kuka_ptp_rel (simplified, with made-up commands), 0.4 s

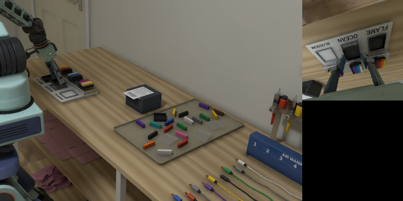R joints -93 64 -46 90 42 33 32, 385 492 820, 35 3 -93, -8 100 0, 52. Torso joints 368. Base. Camera -224 -1047 1533, 54 71 -45, 81 -58 6

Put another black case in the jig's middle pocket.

PTP_REL {A1 0.75, A2 1.17, A3 1.20, A4 -0.17, A5 0.53, A6 -1.43, A7 -0.21}
GRIP(46.1)
